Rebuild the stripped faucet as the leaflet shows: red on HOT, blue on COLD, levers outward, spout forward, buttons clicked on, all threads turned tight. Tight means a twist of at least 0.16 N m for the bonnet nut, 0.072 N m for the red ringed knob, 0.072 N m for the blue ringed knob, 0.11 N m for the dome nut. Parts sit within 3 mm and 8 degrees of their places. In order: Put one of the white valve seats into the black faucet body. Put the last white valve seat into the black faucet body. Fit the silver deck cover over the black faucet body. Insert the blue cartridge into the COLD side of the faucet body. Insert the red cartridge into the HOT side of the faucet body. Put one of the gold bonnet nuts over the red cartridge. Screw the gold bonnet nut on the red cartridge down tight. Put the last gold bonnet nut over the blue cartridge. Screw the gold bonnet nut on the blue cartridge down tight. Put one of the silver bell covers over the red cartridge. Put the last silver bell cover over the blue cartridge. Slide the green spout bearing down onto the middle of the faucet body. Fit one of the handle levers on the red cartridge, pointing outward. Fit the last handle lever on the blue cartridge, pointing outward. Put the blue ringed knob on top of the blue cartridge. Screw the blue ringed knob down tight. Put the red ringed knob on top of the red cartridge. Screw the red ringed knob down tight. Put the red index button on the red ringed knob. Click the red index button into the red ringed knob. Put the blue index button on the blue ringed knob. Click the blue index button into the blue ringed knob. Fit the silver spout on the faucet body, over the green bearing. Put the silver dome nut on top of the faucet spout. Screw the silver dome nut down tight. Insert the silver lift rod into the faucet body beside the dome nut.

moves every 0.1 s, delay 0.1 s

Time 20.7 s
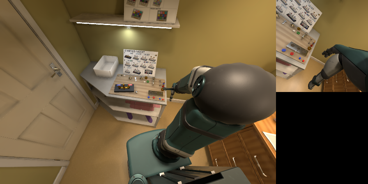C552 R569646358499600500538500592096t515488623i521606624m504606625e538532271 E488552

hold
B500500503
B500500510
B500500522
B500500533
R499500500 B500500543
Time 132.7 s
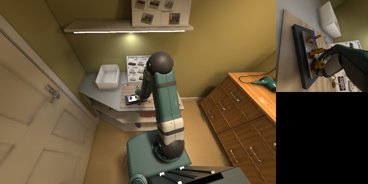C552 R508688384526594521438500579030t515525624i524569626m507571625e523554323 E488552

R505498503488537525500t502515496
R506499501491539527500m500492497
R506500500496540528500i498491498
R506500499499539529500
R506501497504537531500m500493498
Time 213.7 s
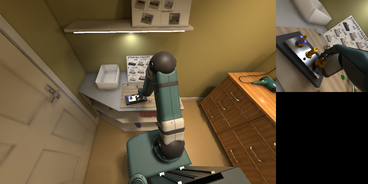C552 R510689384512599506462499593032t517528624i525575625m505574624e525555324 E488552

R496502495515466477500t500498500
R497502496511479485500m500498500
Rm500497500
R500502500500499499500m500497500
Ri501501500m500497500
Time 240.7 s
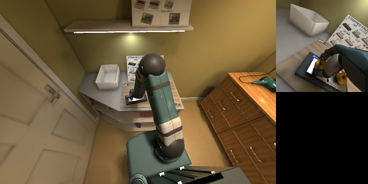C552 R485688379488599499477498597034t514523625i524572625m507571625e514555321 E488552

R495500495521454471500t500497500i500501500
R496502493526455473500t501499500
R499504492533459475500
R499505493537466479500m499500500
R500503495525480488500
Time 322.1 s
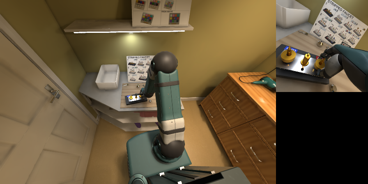C552 R510689384479598503510500599030t509526623i525572625m506570625e527555325 E488552

Rt501496500i500501500m500502500
Rt504497501i499500500
R500499500500497498500t505497501i499499500
R498499501501483488500t504498501
R496499501502468477500t503499500m500501500
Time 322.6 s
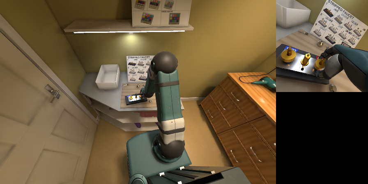C552 R510689384482598502506499600039t513520624i524574625m506574625e526555325 E488552

R495500499505461472500
R495500497509460472500
R495501496513460473500
R496502496516464475500
R497502496511478484500
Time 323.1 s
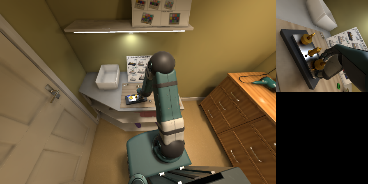C552 R509689384523596516445499584040t515520624i524574625m506575625e523555324 E488552

R499501498505492494500
hold
R500500500500500500500
hold
hold
R500489500t500491500i500510500m500508500
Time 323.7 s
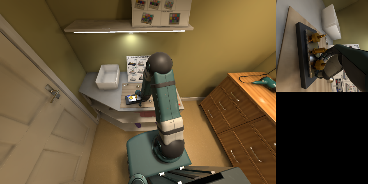C552 R509689384531590531430500571040t515520624i524574625m506575625e522556325 E488552

R501479502i500512500
R504473509499504502500i500508500
R507475518497508504500i500501500
R511484528496512507500
R514495534496515508500
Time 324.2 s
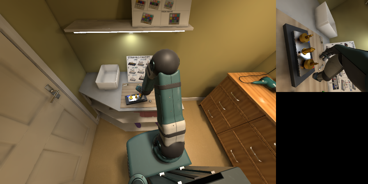C552 R511678389530592527435499576058t515511624i524584625m506583625e524550318 E488552

R516501536496516509500
R517503537496516509500
R519503536496516508500
R521503536497516508500
R521503535497516508500
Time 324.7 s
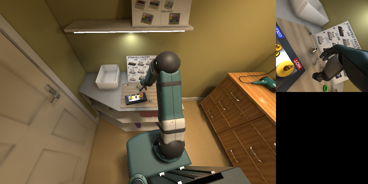C552 R520679409519598511463497593057t515511624i524583625m506583625e530557327 E488552

R523503535497516509500
R524503534498516509500
R525504534498516508500
R525506532498515508500
R524509529498514507500
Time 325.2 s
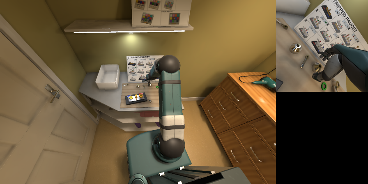C552 R532682427505600502492499600057t515511624i524583625m506583625e536566336 E488552

R517512520499510505500
R510514510500505503500
R504509503501502501500
hold
R501500500
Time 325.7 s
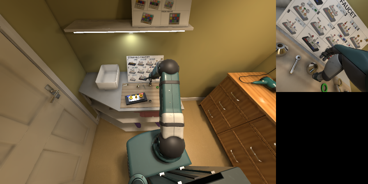C552 R537687432500600500502500600057t515511624i524583625m506583625e538573340 E488552

hold
hold
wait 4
R499499500
hold
hold
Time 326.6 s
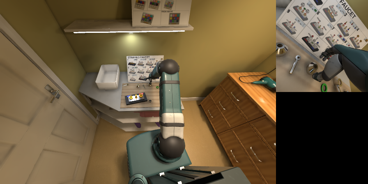C552 R537686432500600501502499600057t515511624i524583625m506583625e538573340 E488552

hold
R499507499
R499515499499500500500
R499519500
R499518500
R500517499
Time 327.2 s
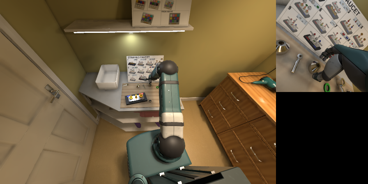C552 R536691432500600500502500600057t515511624i524583625m506583625e538576341 E488552

R500516500
R500515500
R500512500
R500507500
R500503500
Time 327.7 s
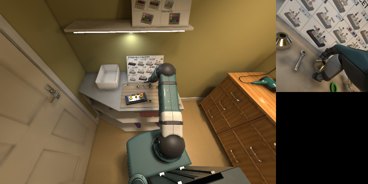C552 R536700432500600500502500600057t515511624i524583625m506583625e538582344 E488552

hold
hold
hold
Rt500506500i500495500m500495500
hold
Ri500495500
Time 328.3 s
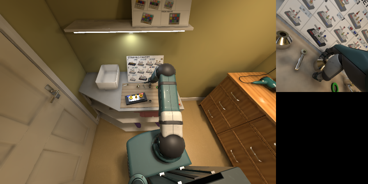C552 R536700432500600500502500600053t515513624i524581625m506580625e538582345 E488552

Rt500504500i500495500m500496500
Rt500504500i500495500m500496500
Ri500495500m500496500
Rt500503500i500495500m500496500
Rt501500500i500499500m501500500
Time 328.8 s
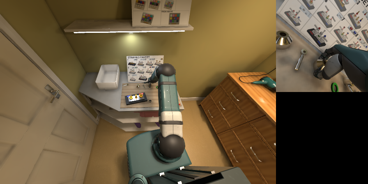C552 R536700432500600500502500600042t515518624i524574626m506575625e538582344 E488552

Rt501505500i500498500m500499500
Rt501508499i499497499m500498499
R498496497
R494489492500499500500t500509499i499495499m500495499
R487480484500497500500t500508499
R479476472500496500500
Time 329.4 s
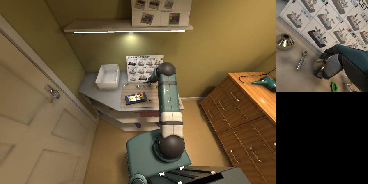C552 R534697430500600500501500600040t515519624i524573625m506574625e538579343 E488552

R475475464500495500500m500496499
R473474460500495500500
R474474459499495500500
R474474457499494500500
R475474457499494500500
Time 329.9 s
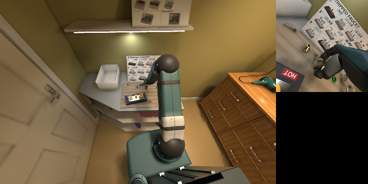C552 R520682408500600501490499600040t515519624i524573625m507574625e531558328 E488552

R477474456499495500500
R479476457499495500500
R481480457499495500500
R486491465499496500500
R491504479500497500500
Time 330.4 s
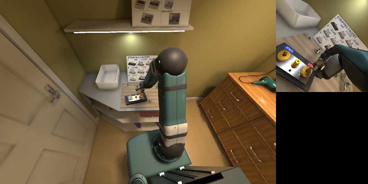C552 R511672387500600500481500598040t515519624i524573625m507574625e528545313 E488552

R495510491
R498507498
R499502500499500500500
hold
hold
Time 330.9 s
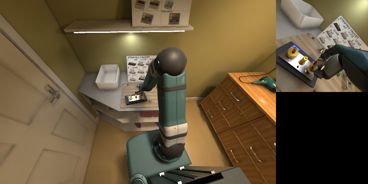C552 R509675384500600500480500598040t515519624i524573625m507574625e527546313 E488552

hold
R498503500500499500500
R497508501500498499500
R498515502500498499500
R499520501
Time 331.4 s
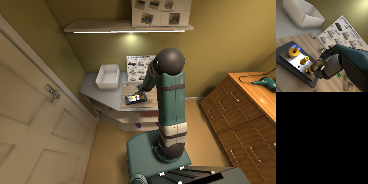C552 R509678385501600500478501598040t515519624i524573625m507574625e526548316 E488552

R500523500
R500523500
R500520500
R500517500
R500510500
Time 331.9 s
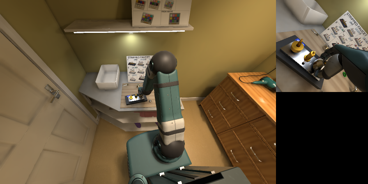C552 R508689385501600500478500598040t515519624i524573625m507574625e525555324 E488552

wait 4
Rt500504500i500498500m500498500
Rt501500500i500499500m500499500
Rt500498500i500502500m500502500
Rt500496500i500504500m500504500
Rt500492500i500510500m500509500
Ri500508500m500510500
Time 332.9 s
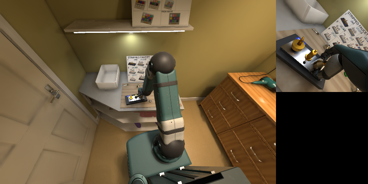C552 R508690385501600500478500598046t515516625i524576625m507577625e525556325 E488552

Rt500496500m500505500
hold
hold
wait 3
R500494500
R500484500
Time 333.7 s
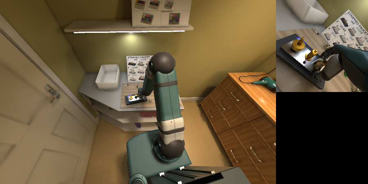C552 R508690385501600500478500598058t515510625i524583625m507583625e525556325 E488552

R500472500
R500460501
R498462513
R494476531
R491494545500501500500
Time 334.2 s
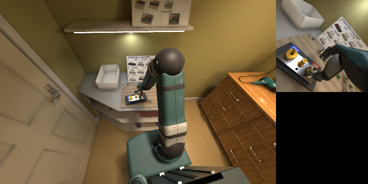C552 R508674389501600500478500598058t515510625i524583625m507583625e527547316 E488552

R490506551500501501500
R491512551
R492515550500501501500
R492518548501501501500
R492519545501501501500
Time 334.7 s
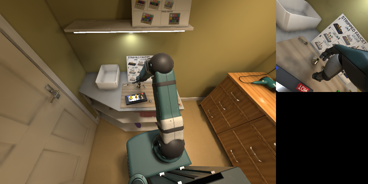C552 R503679417501600499480501598058t515510625i524583625m507583625e524562331 E488552

R494520535
R497519521
R499514509
hold
R500502500
